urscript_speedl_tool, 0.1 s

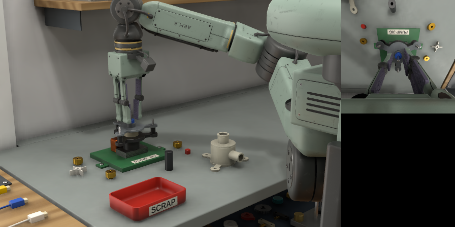R -99 330 1190, 0 100 0, -75 0 -66, 28. Camera 444, 0 27 96, 100 1 0

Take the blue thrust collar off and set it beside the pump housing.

speedl(in_tool([0.000, 0.001, 0.007, 0.00, 0.00, 0.00]), a=5)
rq_move(237)
